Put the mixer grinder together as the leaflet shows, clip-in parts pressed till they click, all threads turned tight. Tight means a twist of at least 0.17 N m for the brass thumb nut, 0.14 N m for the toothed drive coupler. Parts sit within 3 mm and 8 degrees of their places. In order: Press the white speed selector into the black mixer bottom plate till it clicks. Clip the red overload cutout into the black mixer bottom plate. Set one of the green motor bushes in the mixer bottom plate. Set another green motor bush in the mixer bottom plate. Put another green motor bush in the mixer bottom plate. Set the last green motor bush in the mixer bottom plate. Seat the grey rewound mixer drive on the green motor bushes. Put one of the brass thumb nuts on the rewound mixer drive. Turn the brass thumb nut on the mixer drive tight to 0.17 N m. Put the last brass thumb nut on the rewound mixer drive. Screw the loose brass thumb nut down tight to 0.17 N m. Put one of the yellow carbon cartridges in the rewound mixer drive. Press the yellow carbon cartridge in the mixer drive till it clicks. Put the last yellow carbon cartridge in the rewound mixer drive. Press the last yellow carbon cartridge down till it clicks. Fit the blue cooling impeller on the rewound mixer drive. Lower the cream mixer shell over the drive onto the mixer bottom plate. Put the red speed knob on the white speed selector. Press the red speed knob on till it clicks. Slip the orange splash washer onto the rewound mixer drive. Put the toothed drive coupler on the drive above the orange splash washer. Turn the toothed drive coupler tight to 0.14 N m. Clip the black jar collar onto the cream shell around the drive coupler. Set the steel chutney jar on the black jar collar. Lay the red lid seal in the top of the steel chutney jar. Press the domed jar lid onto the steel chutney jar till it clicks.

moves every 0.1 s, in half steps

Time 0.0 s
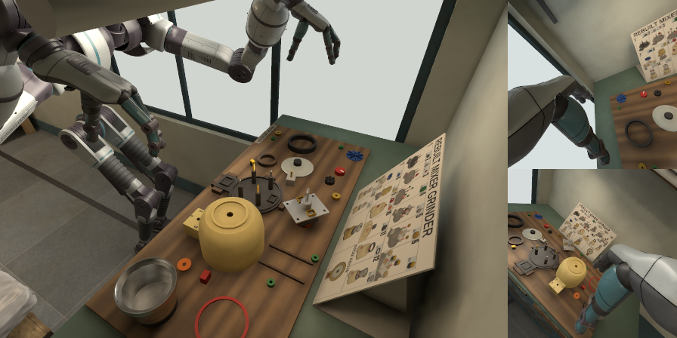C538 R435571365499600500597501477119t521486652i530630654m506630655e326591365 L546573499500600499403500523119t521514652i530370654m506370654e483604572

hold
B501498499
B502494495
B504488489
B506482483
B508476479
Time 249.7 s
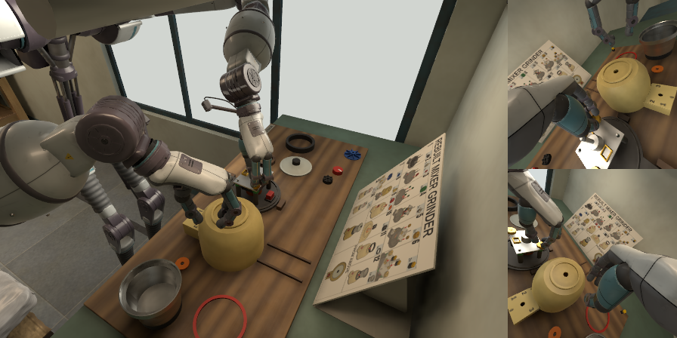C538 R475607349500600500600500502028t522534653i533582655m509582655e343588329 L498622399500600500453500588007t521455653i534428655m509428655e495527530

L499496497500436500500
L497500498500412500500i501500500m500502499
L499498497499402497500i500499500m499508496e499520428
L497500496501400498500m499508496
L498500495502400497500e490516398
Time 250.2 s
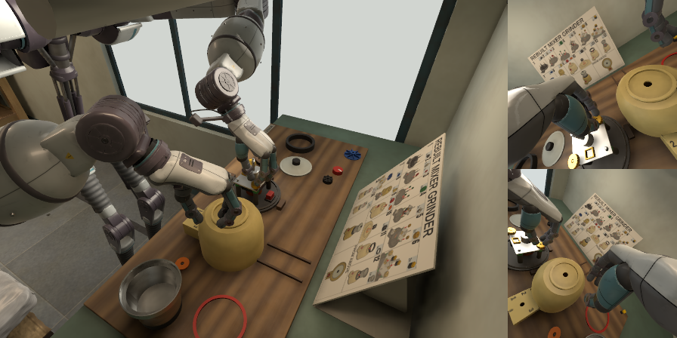C538 R475607349500600500600500502028t522534653i533582655m509582655e343588329 L498622399499600499407500537006t521455653i534430654m509427656e495533518

L498498495502400497500m500502499
L499500497502398497500e481524398
L499502497503398499500
L499504497503400499500e474514403
L499508497503428499500e478490424
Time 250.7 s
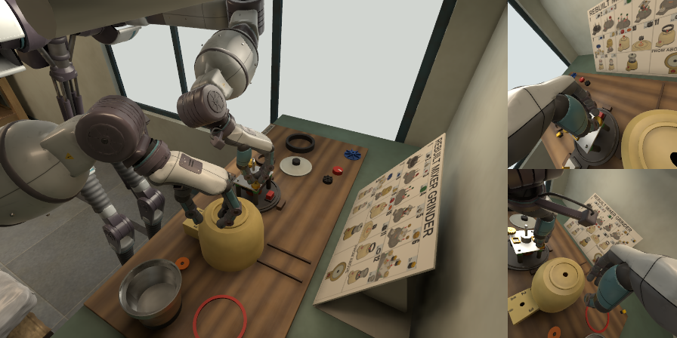C538 R475607349500600500600500502028t522534653i533582655m509582655e343588329 L498622398500600499412499452005t521455653i534429654m509429655e490540495

L499514497e487476454
L499516502503518499500e501476498
L499512502502564501500e513470539
L499512502502592501500e521478573
L499510502501602503500t499500500
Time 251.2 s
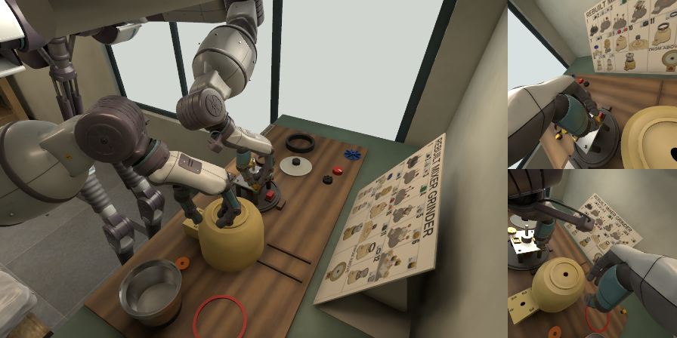C538 R475607349500600500600500502028t522534653i533582655m509582655e343588329 L498623398501600500404501471004t522455653i534429654m509432653e491533497

L499510502499604502500m501496503
L499510502499604502500e517484601
L498510503499604502500i500500501m501495504e512482598
L500510504499602502500t498501500m501494504e507484593
L500512504498600503500e504486583
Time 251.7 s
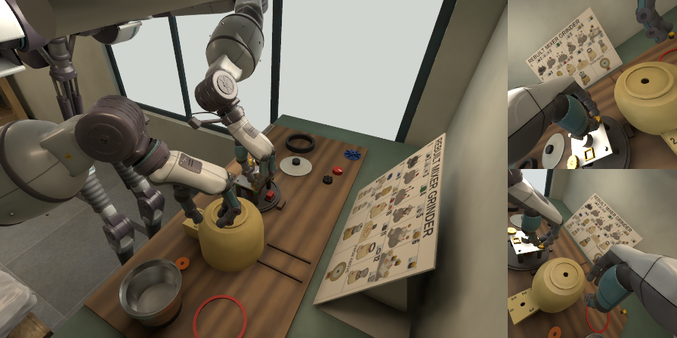C538 R475607349500600500600500502028t522534653i533582655m509582655e343588329 L498623398501600501416500555003t522454653i534429655m509433653e494528520

L501512503500594504500t498501500m500492504e502484563
L501508503499576502500t499500500e499480538
L500498500499542502500t501500500i500502499m500491504
L497492501499498502500m501491505e501516514
L498494499499450502500i500502499m501491504e505562503
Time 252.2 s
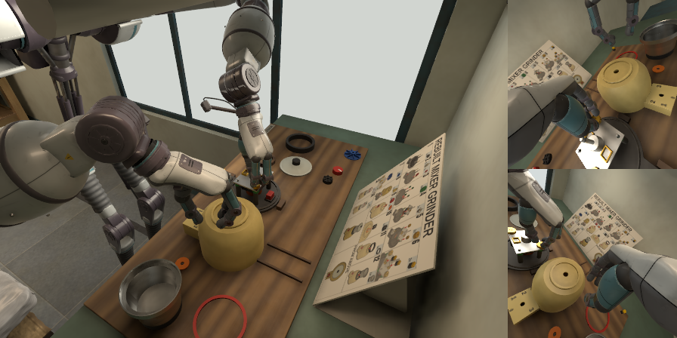C538 R475607349500600500600500502028t522534653i533582655m509582655e343588329 L498622398501600501450500587007t521455653i534429655m509427656e494524528

L500498500498416499500m501496502
L501500498498400499500i500499500m500499500
L500496496499398497500i500499500m500504498e496524417
L497500494501400498500m499506497
L496500495502400497500e487518396
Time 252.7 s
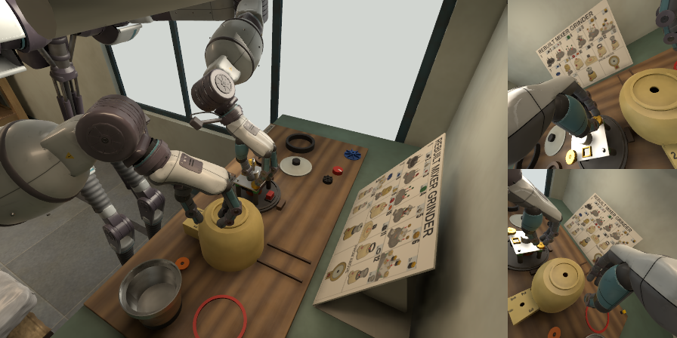C538 R475606349500600500600500502028t522534653i533582655m509582655e343588329 L498622398499600499403500525007t522455653i534430654m509426656e494536516

L499500497502398497500e483508392
L499500497504398497500e479510394
L500502496503400499500
L497506496503418499500e477552430
L500514500503454499500
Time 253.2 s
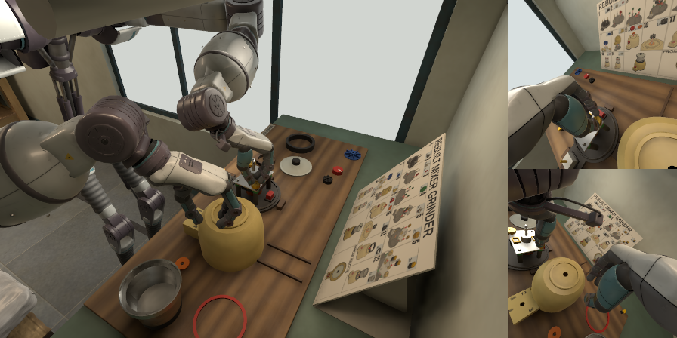C538 R475607348500600500600500502028t522534653i533582655m509582655e343588329 L497622398500600499417499445005t522455653i534429654m509429655e490543494

L500518500503502499500
L499514502501552498500
L497512501500586500500e521468565
L499510502501600503500t499500500m501498502e524462584
L501510503501602503500m501496503e521466594
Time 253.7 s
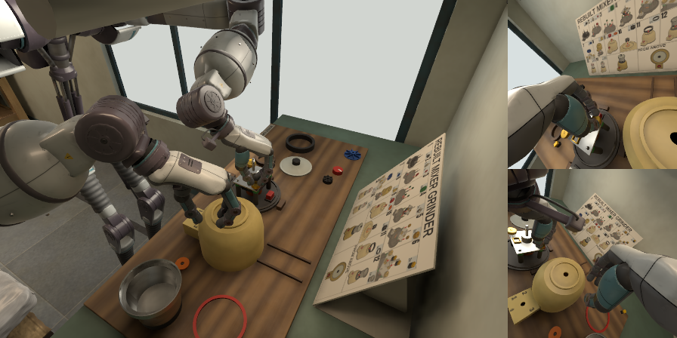C538 R475607349500600500600500502028t522534653i533582655m509582655e343589329 L497623398501600500402501483003t522455653i534429654m508433652e492539502

L501510503499604502500m501495503e517476601
L499510502499604502500m501494504e512480601
L499510502499604502500m501493504e508484596
L499510502499602502500t498500500m501492504e505484585
L501512503498596503500m501492504e502484570
